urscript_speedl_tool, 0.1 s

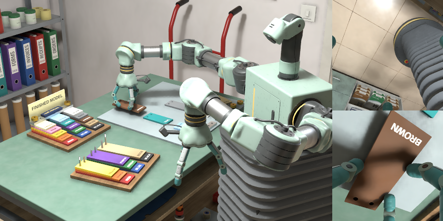R -183 951 2076, -3 100 -5, -57 -6 -82, 62, tips 0 -45 147, 30 21 146, -29 21 146. L 74 791 1275, 0 100 0, -38 0 93, 142, tips 0 82 147, 71 -41 147, -71 -41 147. Base. Camera 1840, -1 43 90, 100 1 0

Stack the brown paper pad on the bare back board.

speedl(in_tool([0.019, 0.038, -0.151, 0.00, 0.00, 0.00]), a=5) # right
rq_move(171) # right
set_thumb([0.000, 0.000, 0.000]) # right
set_index([0.000, 0.000, 0.000]) # right
set_middle([0.000, 0.000, 0.000]) # right
speedl(in_tool([0.000, 0.000, 0.000, 0.00, 0.00, 0.00]), a=5) # left
rq_move(0) # left
set_thumb([0.000, 0.000, 0.000]) # left
set_index([0.000, 0.000, 0.000]) # left
set_middle([0.000, 0.000, 0.000]) # left
set_base([0.000, 0.000, 0.00])
